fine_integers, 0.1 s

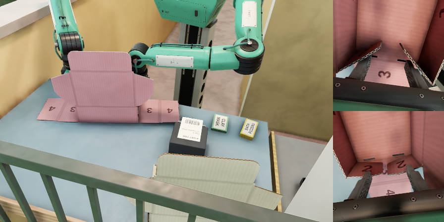R 661 -183 866, 3 0 -100, 87 50 3, 70. L 546 10 832, 2 -6 -100, -88 -47 1, 68. Base. Camera 1261 472 1461, -71 -32 -62, -45 89 6
66142,-18312,86552,15587,26929,242,7038,54643,1026,83154,26601,-15980,777,6788,0,0,0

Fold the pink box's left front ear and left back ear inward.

65656,-18629,84333,15744,27128,-75,7198,55383,-287,83101,26848,-16113,-18,10484,6,1,-2
